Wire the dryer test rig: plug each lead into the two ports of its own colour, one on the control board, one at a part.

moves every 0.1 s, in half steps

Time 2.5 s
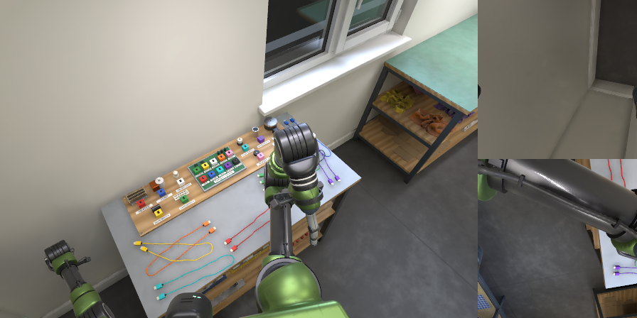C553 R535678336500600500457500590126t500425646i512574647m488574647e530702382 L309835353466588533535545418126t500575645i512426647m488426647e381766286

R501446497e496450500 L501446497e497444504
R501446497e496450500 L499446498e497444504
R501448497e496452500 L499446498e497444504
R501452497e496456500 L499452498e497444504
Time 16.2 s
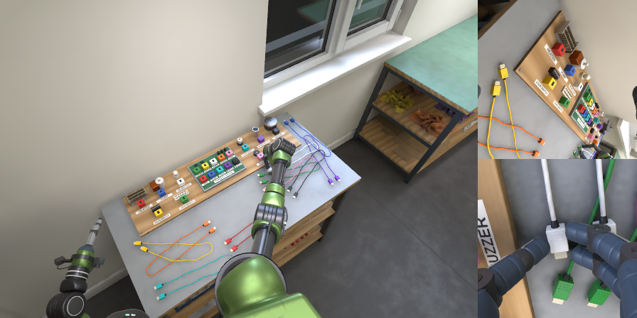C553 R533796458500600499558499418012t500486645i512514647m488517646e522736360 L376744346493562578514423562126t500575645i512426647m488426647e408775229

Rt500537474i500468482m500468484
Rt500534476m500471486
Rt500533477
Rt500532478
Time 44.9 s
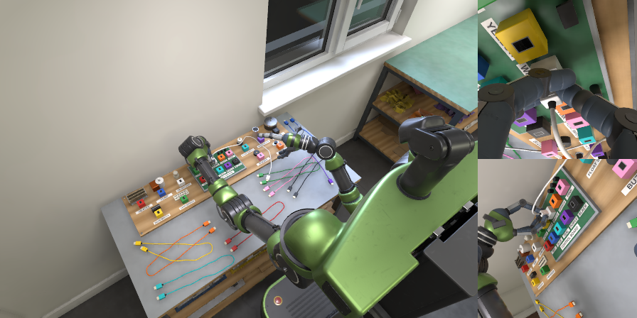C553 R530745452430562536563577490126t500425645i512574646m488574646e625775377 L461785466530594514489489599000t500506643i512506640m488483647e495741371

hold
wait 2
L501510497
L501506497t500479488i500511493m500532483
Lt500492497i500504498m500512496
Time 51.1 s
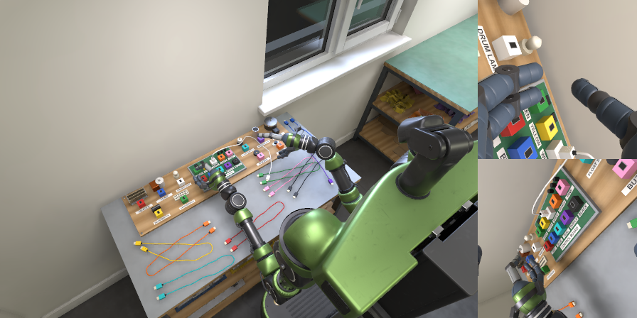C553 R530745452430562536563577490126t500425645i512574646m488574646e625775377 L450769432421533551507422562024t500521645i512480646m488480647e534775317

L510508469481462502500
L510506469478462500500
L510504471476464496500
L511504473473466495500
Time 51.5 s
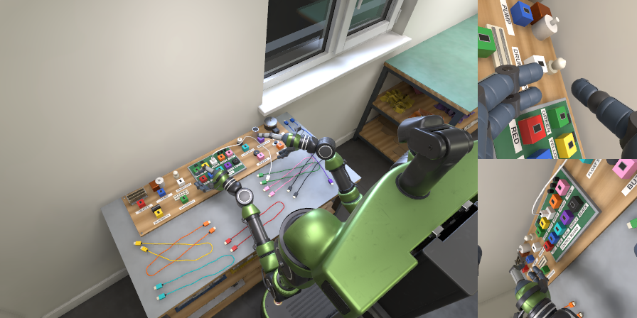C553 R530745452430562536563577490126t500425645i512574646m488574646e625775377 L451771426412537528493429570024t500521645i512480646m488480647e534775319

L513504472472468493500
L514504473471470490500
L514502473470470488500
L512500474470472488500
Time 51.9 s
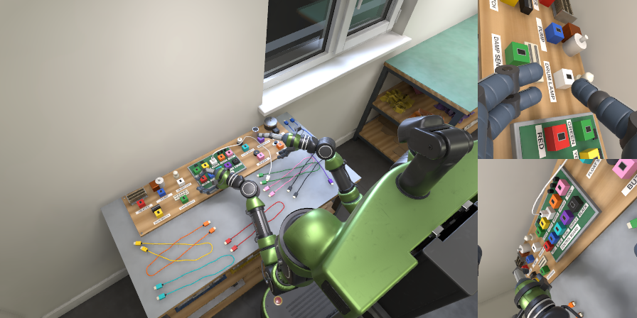C553 R530745452430562536563577490126t500425645i512574646m488574646e625775377 L453772422411545505476443578024t500521645i512480646m488480647e533774324

L514500473470472488500
L515498475469472486500
L516498477471472485500
L516498477470474483500
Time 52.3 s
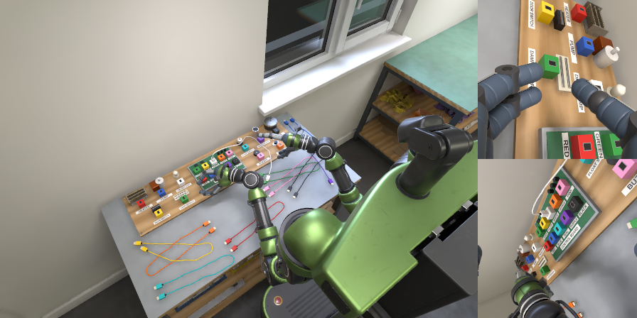C553 R530745452430562536563577490126t500425645i512574646m488574646e625775377 L456772417415550482459460582024t500521645i512480646m488480647e532773332

L516498477470474483500
L516498477470474483500
L516498477470474483500
L517498479470474483500
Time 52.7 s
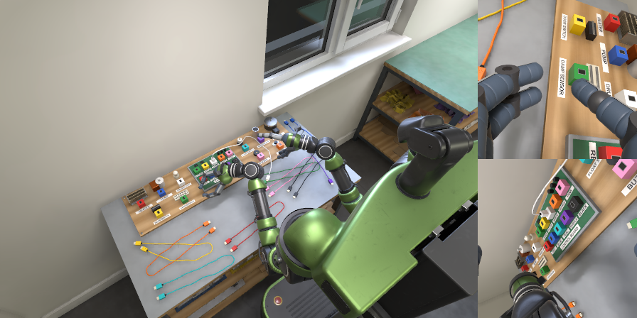C553 R530745452430562536563577490126t500425645i512574646m488574646e625775377 L458772413425553461444479580024t500521645i512480646m488480647e530771340

L517496479470474483500
L517496479470474483500
L517496479472474482500
L519494480472474482500
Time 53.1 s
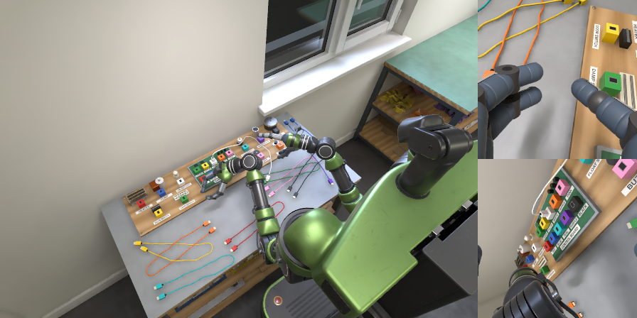C553 R530745452430562536563577490126t500425645i512574646m488574646e625775377 L462772409437551441431499572024t500521645i512480646m488480647e528767348

L519492480472474482500
L518492483473476484500
L516492483475480485500
L515492489481484489500
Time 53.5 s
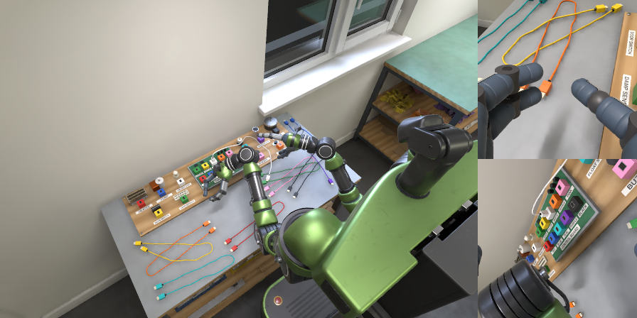C553 R530745452430562536563577490126t500425645i512574646m488574646e625775377 L465771406451545425422517561024t500521645i512480646m488480647e526764355

L511492490487488491500
L508494494
L505496496496496497500
hold
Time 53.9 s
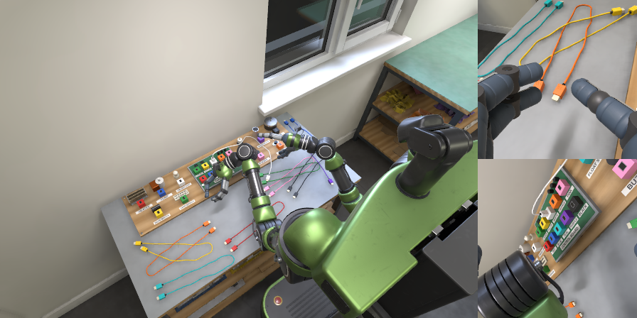C553 R530745452430562536563577490126t500425645i512574646m488574646e625775377 L467770405457542420420523555024t500521645i512480646m488480647e525762358

hold
hold
B500497500
B500489500
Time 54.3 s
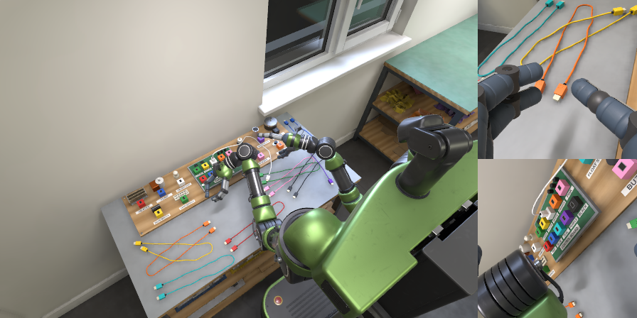C553 R530745452430562536563577490126t500425645i512574646m488574646e626775377 L467770405458543420420524555024t500521645i512480646m488480647e526762358

B500478500
B500466500
B501455500
B501446500
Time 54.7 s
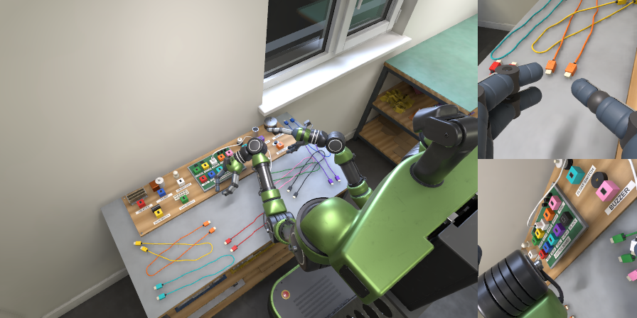C553 R543745461430562536563577490126t500425645i512574646m488574646e637775385 L480770414458543420420524555024t500521645i512480646m488480647e537762366

B501440501
B500437501
B501435501
B501435500
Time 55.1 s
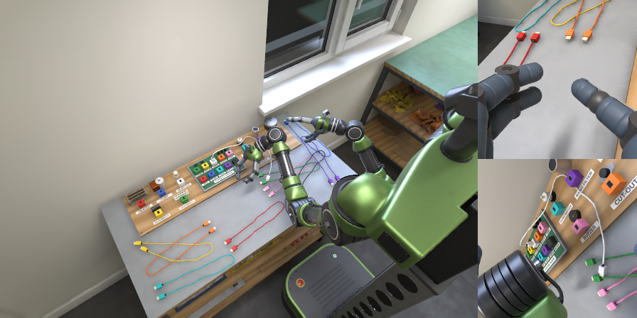C553 R566745476430562536563577490126t500425645i512574646m488574646e658775400 L502770429458542420420524555024t500521645i512480646m488480647e558762381

B501437500
B500442500
B500449500
B500458500
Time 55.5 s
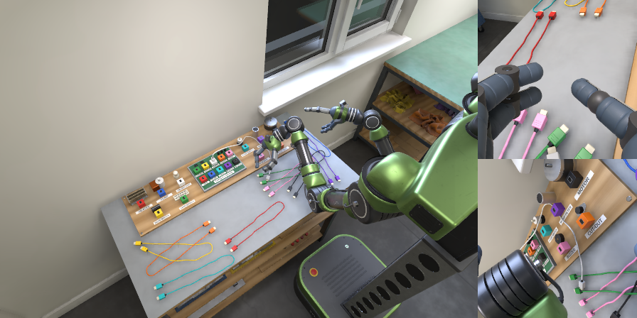C553 R586745490430562536563577490126t500425645i512574646m488574646e679775414 L523770443458542420420523555024t500521645i512480646m488480647e579762395

B501468500
B501479500
B500491500
hold
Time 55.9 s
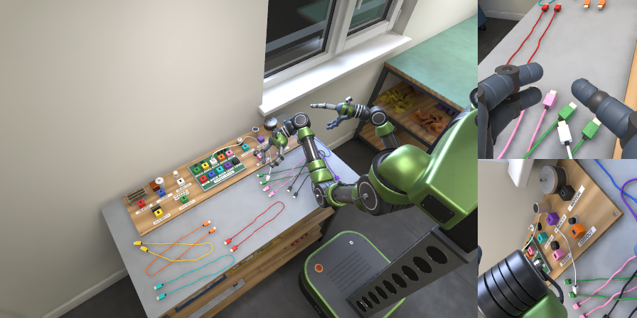C553 R592745495430562536563577490126t500425645i512574646m488574646e687775420 L528770447458542420420524555024t500521645i512480646m488480647e587762400

hold
hold
hold
hold
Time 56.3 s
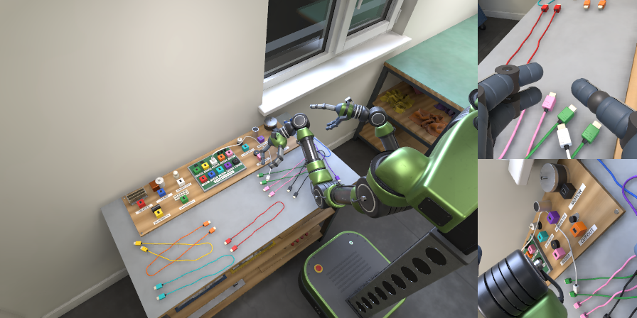C553 R591745494430562536563577490126t500425645i512574646m488574646e687775419 L528770447458542420420524555024t500521645i512480646m488480647e587762400

hold
hold
hold
L503524492
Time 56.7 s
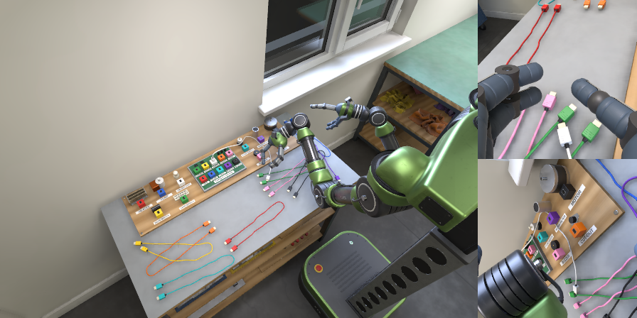C553 R591745494430562536563577490126t500425645i512574646m488574646e687775420 L528770447458542420420524555024t500521645i512480646m488480647e587762400

L507550488500502500500
L512572483
L511578481
L511580481500502500500
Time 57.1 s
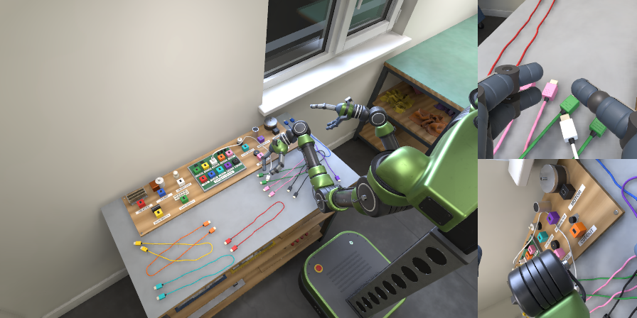C553 R592745494430562536563577490126t500425645i512574646m488574646e687775420 L530782444457542420420524555024t500521645i512480646m488480647e588764396

L509576482
L507566488501502497500
L504552494
L503536496
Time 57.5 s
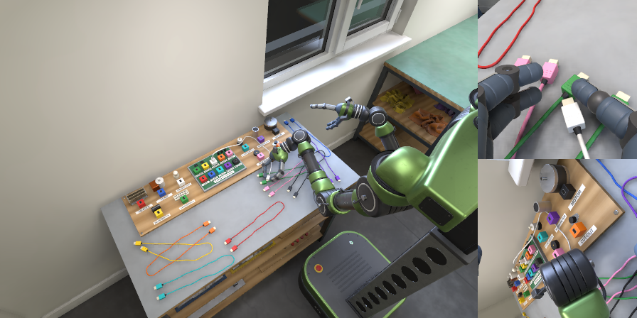C553 R591745494430562536563577490126t500425645i512574646m488574646e687775420 L531793443457542421421524556024t500521645i512480646m488480647e589766393

L501526497
L499516498
L497510499
L493504503
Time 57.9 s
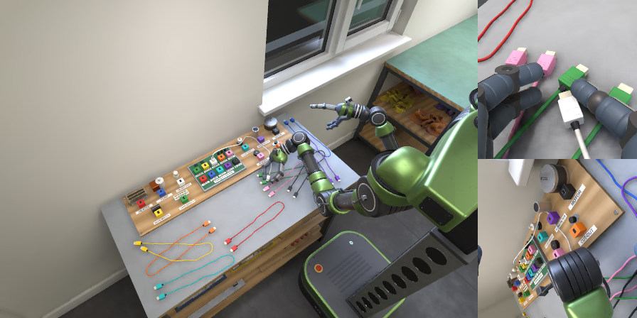C553 R592745494430562536563577490126t500425645i512574646m488574646e687775420 L530795443456543421421524556023t500520645i512480646m488480647e589766393

L490504507500500500500
L493502512t500502501
L500500518
L506498522
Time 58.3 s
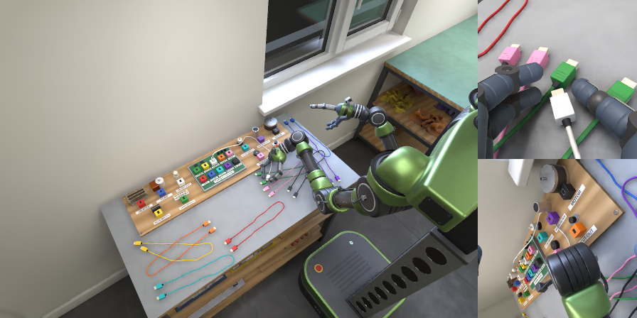C553 R591745494430562536563577490126t500425645i512574646m488574646e687775420 L529796445457543421421524556024t500521646i512480646m488480647e589765395

L508498523t500501500
L507500514
hold
hold
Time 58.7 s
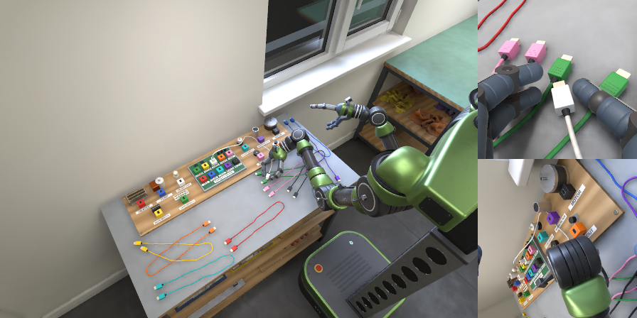C553 R591745494430562536563577490126t500425645i512574646m488574646e687775420 L530796448457542421421524556025t500522646i512480646m488480647e588764398

L502498499t500499500
hold
hold
hold
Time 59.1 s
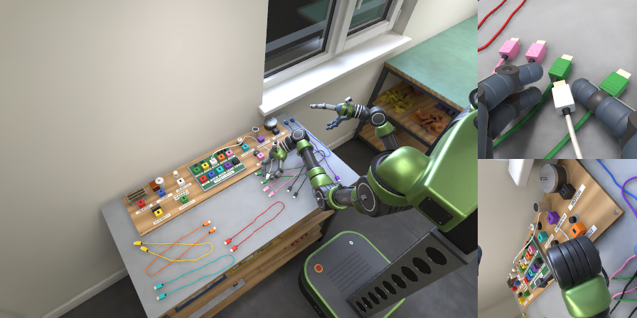C553 R591745494430562536563577490126t500425645i512574646m488574646e687775420 L531796448457543421421524556024t500521646i512480646m488480647e589764398

hold
L502500508500506500500
L502502514500512500500
L502506514500512500500
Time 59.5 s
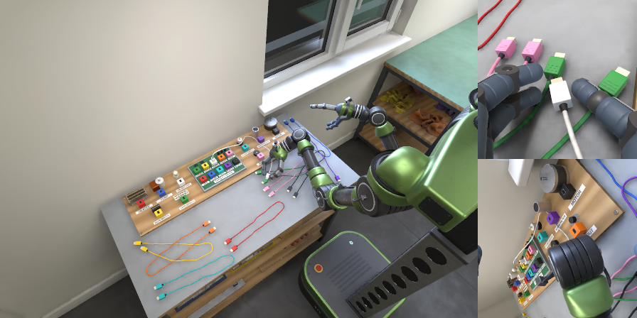C553 R591745494430562536563577490126t500425645i512574646m488574646e687775420 L531796450453542422423524559024t500521646i512480646m488480647e589764398

L502506508
L501506502
Lt500501500
hold
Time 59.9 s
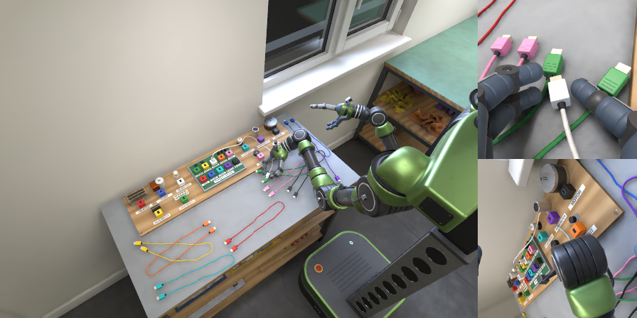C553 R592745494430562536563577490126t500425645i512574646m488574646e687775420 L531797450452543423424524561023t500520646i512480646m488480647e589764398

Lt500496500i500504500m500504500
Lt500495500m500505500
Lt500495500i500505500
Lt500495500i500505500m500506500
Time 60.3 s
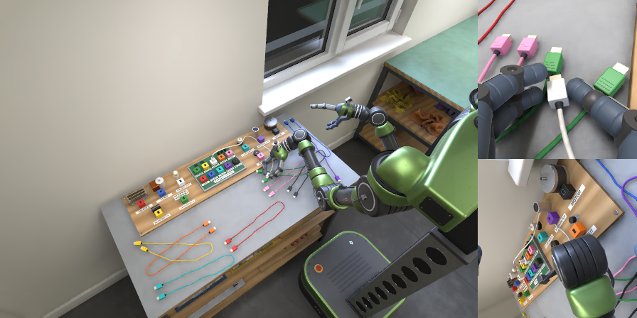C553 R592745494430562536563577490126t500425645i512574646m488574646e687775420 L531797451452543423424524561016t500516646i512484646m488481647e589764398

Lt500495500i500505500m500507499
Lt500494500i500505500m500507499
Lt500499500i500505500m500503499
Li500505500
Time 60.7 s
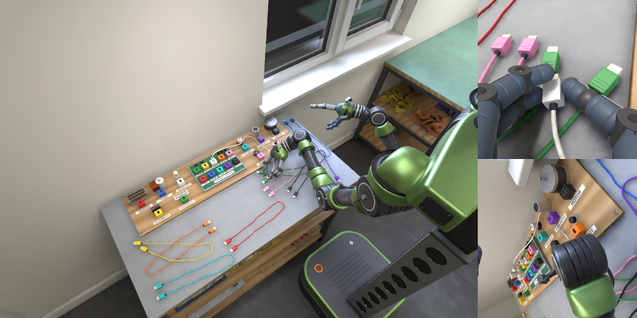C553 R592745494430562536563577490126t500425645i512574646m488574646e687775420 L531797451452542423425524561009t500512646i512489647m488482648e589764398

Li500505500
Li500505500
Lt500501500i500505500
Li500505500
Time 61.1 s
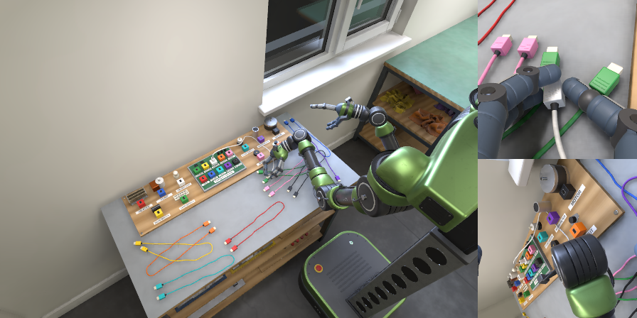C553 R592745494430562536563577490126t500425645i512574646m488574646e687775420 L531797451452542423425524561008t500513646i512495647m488482648e589764398

Li500505500
Lt500492497i500505498m500508497
Lt500477488i500515491m500520492
Lt500466477i500524483m500531484
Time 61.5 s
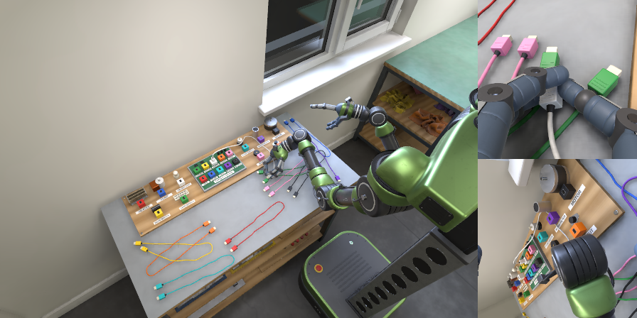C553 R592745494430562536563577490126t500425645i512574646m488574646e687775420 L531797451452542423425524561000t500507643i512501644m488482647e589764398

Lt500466475i500525482m500534482
Lt500469478i500522485
Lt500471479
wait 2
L501496497506502504500
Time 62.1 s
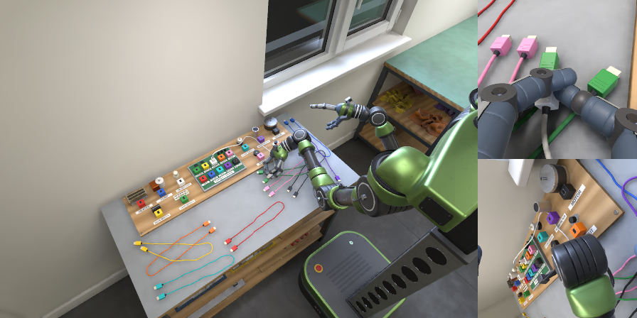C553 R591745494430562536563577490126t500425645i512574646m488574646e687775420 L531797451452542423425524561000t500505641i512506641m488481647e589764398

L501490497512506507500
L501480497522512509500
L502470495528516513500
L504462494534518515500t500475484i500514491m500531485
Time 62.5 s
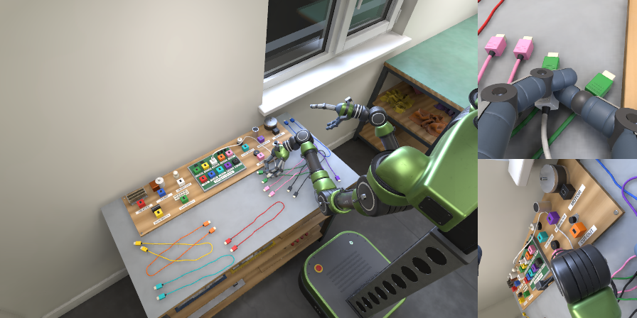C553 R591745494430562536563577490126t500425645i512574646m488574646e687775420 L531795451446548431427514567000t500504641i512507641m488481647e591767393

L506460490535520517500t500480489i500510494m500527489
L506460490535520517500t500485492i500506496m500522491
L506460490535522517500t500487494i500505497m500520492
L506462493536524516500t500483491i500508495m500524490
